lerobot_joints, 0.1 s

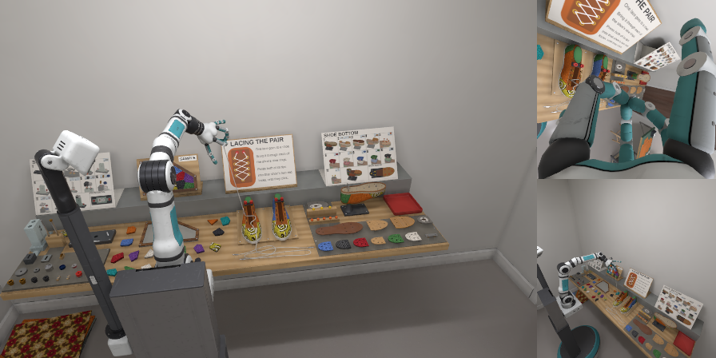R joints 5 4 89 -44 60 131, 633 -197 518, 42 -64 -64, -62 -72 31, 4, tips 0 -9 132, 100 -32 139, 7 8 132, -7 9 133, -100 -33 139. Torso joints 693. Base. Camera -833 -279 1203, 85 -6 -53, -10 -99 -5
{"j1.pos": 4.5, "j2.pos": 3.7, "j3.pos": 88.7, "j4.pos": -44.1, "j5.pos": 60.2, "j6.pos": 131.2, "grip.pos": 3, "thumb_x.pos": 0.0, "thumb_y.pos": -8.5, "thumb_z.pos": 131.7, "index_x.pos": 99.9, "index_y.pos": -32.4, "index_z.pos": 139.2, "middle_x.pos": 6.7, "middle_y.pos": 8.2, "middle_z.pos": 132.2, "ring_x.pos": -6.8, "ring_y.pos": 8.9, "ring_z.pos": 132.6, "little_x.pos": -100.1, "little_y.pos": -32.6, "little_z.pos": 139.0, "t1.pos": 692.5, "forward.pos": 0.0, "left.pos": 0.0, "turn_left.pos": 0.0}

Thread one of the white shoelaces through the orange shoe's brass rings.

{"j1.pos": 4.6, "j2.pos": 3.7, "j3.pos": 88.7, "j4.pos": -44.1, "j5.pos": 60.2, "j6.pos": 131.2, "grip.pos": 0, "thumb_x.pos": 0.0, "thumb_y.pos": -4.1, "thumb_z.pos": 128.7, "index_x.pos": 95.6, "index_y.pos": -31.0, "index_z.pos": 142.1, "middle_x.pos": 3.7, "middle_y.pos": 4.7, "middle_z.pos": 129.2, "ring_x.pos": -3.3, "ring_y.pos": 4.4, "ring_z.pos": 128.6, "little_x.pos": -95.6, "little_y.pos": -30.6, "little_z.pos": 142.0, "t1.pos": 692.5, "forward.pos": 0.0, "left.pos": 0.0, "turn_left.pos": 0.0}
